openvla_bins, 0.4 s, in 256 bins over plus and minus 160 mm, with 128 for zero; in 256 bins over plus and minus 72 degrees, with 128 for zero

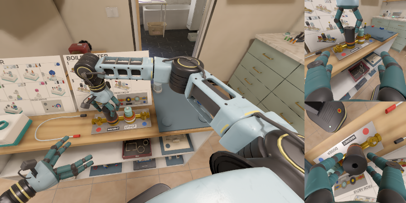R -203 34 542, 0 66 75, -92 -30 25, 53, tips 19 -35 130, 19 34 131, -19 34 131, -19 -35 131. L -279 184 435, 50 -41 77, 85 40 -34, 112, tips 19 66 131, 19 -66 131, -19 -66 131, -19 66 131. Base. Head -27 49. Camera 548, 0 -66 -75

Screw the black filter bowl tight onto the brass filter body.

128 128 128 128 126 127 115 128 130 128 128 126 128 128 126 128 128 130 129 128 128 128 128 128 128 255 128 128 128 128 128 128 128 128 128 128 128 128 128 128 128 128 128
